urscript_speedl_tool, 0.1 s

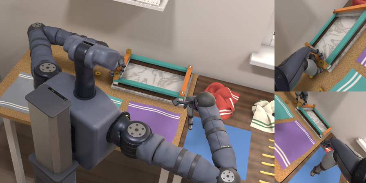R 309 1213 1144, 0 100 0, -4 0 100, 96, tips 15 -12 123, 21 106 124, 4 106 125, -13 107 122, -28 104 102. L 2 1276 1461, 0 100 0, -59 0 -81, 11, tips 2 -29 124, 27 -66 125, 6 -44 70, -10 -42 62, -22 -40 56. Base. Camera 2144, 5 69 72, 100 -8 0

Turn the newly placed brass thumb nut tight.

speedl(in_tool([0.000, 0.000, 0.000, 0.00, 0.00, 0.00]), a=5) # right
rq_move(0) # right
set_thumb([0.000, 0.000, 0.000]) # right
set_index([0.000, 0.000, 0.000]) # right
set_middle([0.000, 0.000, 0.000]) # right
set_ring([0.000, 0.000, 0.000]) # right
set_little([0.000, 0.000, 0.000]) # right
speedl(in_tool([0.000, 0.000, 0.000, 0.00, 0.00, 0.00]), a=5) # left
rq_move(210) # left
set_thumb([0.013, -0.015, 0.002]) # left
set_index([-0.015, 0.012, 0.003]) # left
set_middle([0.000, 0.000, 0.000]) # left
set_ring([0.000, 0.000, 0.000]) # left
set_little([0.000, 0.000, 0.000]) # left
set_base([0.000, 0.000, 0.00])
